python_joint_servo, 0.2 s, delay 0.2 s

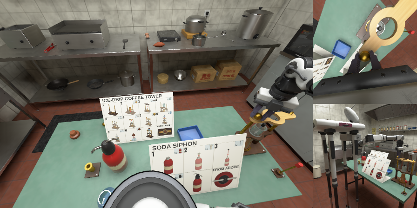R joints 105 110 -91 86 -70 90 20, 514 -486 1073, 0 0 -100, -63 -78 0, 28. Torso joints 682. Base. Head -7 46. Camera 250 -9 1475, 69 -9 -72, -12 -99 0
arm.servo_j([1.838, 1.913, -1.590, 1.505, -1.226, 1.575, 0.342])
arm.gripper.move(0.028)
torso.move(0.682)
base.move(0.000, 0.000, 0.000)
head.move(-0.122, 0.799)

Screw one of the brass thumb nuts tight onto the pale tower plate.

arm.servo_j([1.833, 1.924, -1.603, 1.502, -1.220, 1.566, 1.219])
arm.gripper.move(0.000)
head.move(-0.124, 0.798)
